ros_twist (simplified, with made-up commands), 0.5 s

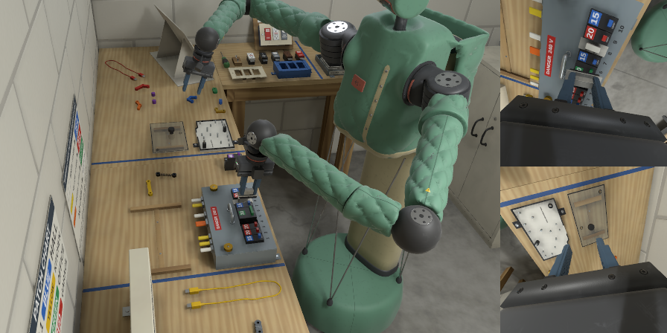R 565 -499 232, 25 -13 -96, 88 -38 28, 47. L 667 28 149, 13 -5 -99, -94 31 -14, 31. Base. Camera 1388 973 1137, -49 -64 -60, -82 58 5

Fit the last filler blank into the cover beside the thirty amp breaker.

right_twist: {linear: {x: 0.001, y: 0.000, z: -0.001}, angular: {x: 0.00, y: 0.00, z: 0.00}}
right_gripper: {position: 0.047}
left_twist: {linear: {x: 0.042, y: 0.079, z: -0.084}, angular: {x: 0.09, y: 0.21, z: -0.14}}
left_gripper: {position: 0.021}
cmd_vel: {linear: {x: 0.000, y: 0.000}, angular: {z: 0.000}}
